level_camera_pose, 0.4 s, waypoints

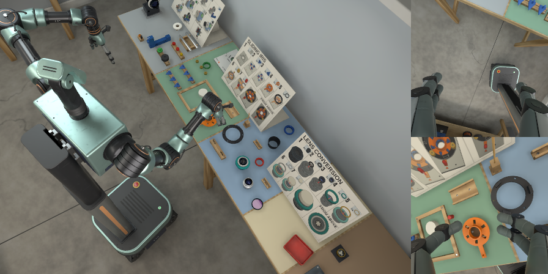R 99 1423 882, 23 93 29, 20 24 -95, 57, tips 0 -38 136, 12 37 137, -12 37 137. L -501 1261 1140, 0 100 0, 73 0 -68, 126, tips 0 75 145, 12 -74 147, -12 -74 147. Base. Camera 1535, 1 88 47, 100 -1 0
R525856470523593529520524405057t500500500i500500500m500500500 L375815535500600500573500432126t500500500i500500500m500500500 B500500500

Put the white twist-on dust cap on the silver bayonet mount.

R525856471523593529520524405057 B548602489
